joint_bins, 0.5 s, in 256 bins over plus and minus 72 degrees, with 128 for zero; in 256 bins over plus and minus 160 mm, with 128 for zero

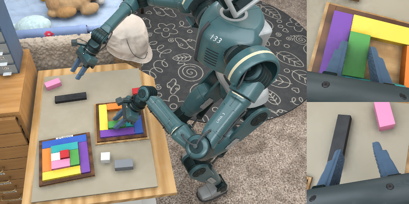R joints 69 54 -82 92 -127 45 38, 619 -271 103, 66 14 -74, 21 -98 0, 48. L joints 50 23 -74 104 -162 78 65, 509 25 52, 63 -12 -76, -18 -98 0, 34. Torso joints 340. Base. Camera 638 885 1163, -21 -62 -75, -95 32 0

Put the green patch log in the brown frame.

128 128 128 128 128 128 128 112 128 128 128 128 128 127 128 104 128 128 128 128
